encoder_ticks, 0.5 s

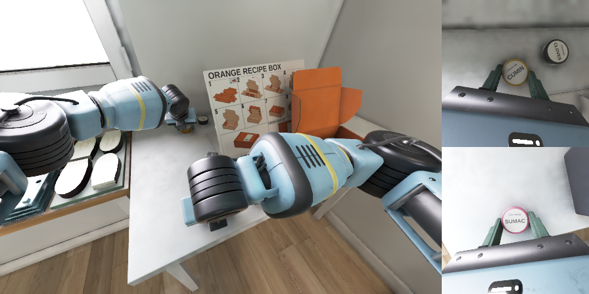R joints 121 12 -86 121 69 -95 89, 414 25 18, 30 9 -95, 30 -95 0, 53. L joints 135 11 -117 51 87 -54 53, 795 157 22, 54 7 -84, 12 -99 0, 53. Torso joints 260. Base. Head 0 41. Camera 241 0 388, 75 0 -66, 0 -100 0
3429,2190,1068,3421,2838,971,3059,53,3585,2177,712,2625,3039,1439,2648,53,260,0,0,2048,2047,2518

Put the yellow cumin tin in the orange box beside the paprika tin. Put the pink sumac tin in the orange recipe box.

3489,2185,1130,3411,2926,936,3051,50,3631,2181,744,2620,3064,1382,2611,50,260,0,0,2048,2046,2518
